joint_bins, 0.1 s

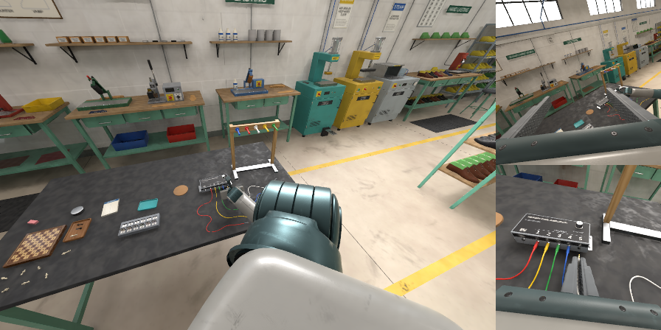R joints -10 20 27 96 -4 -50 -146, 469 -697 24, 51 -59 -63, -75 -66 1, 6. L joints 38 21 1 118 -85 80 -33, 576 103 553, 23 -97 -7, -96 -21 -17, 128. Torso joints 868. Camera 85 -79 805, 29 -72 -63, -93 -38 0

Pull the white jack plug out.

129 128 129 129 130 125 125 41 128 128 128 128 128 128 128 255 128
